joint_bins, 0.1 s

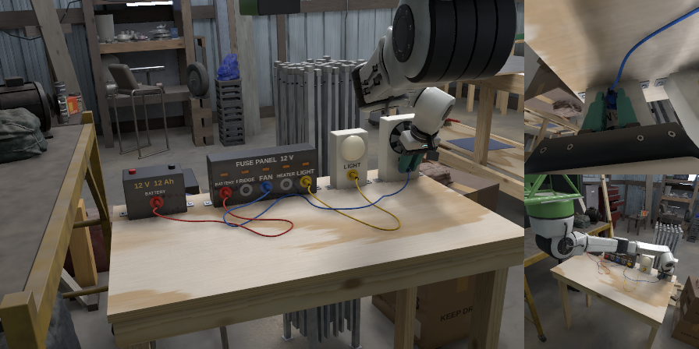R joints 10 71 83 40 -47 -61 -58, 970 -354 872, 50 -1 -86, 1 100 0, 21. Torso joints 481. Base. Camera -174 362 1318, 91 -23 -33, -26 -96 -5

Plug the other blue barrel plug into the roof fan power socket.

128 128 128 128 128 128 128 79 128 128 128 128
